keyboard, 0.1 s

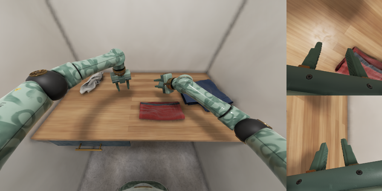R 89 403 506, -54 51 67, -20 -85 48, 30. L -130 418 475, 1 100 4, 94 -2 34, 52. Base. Head 0 46. Camera 1369, 0 72 70, 100 0 0

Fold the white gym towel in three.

R> a6 r2 w1 i1 j1 L> a4 r1 k1 q4
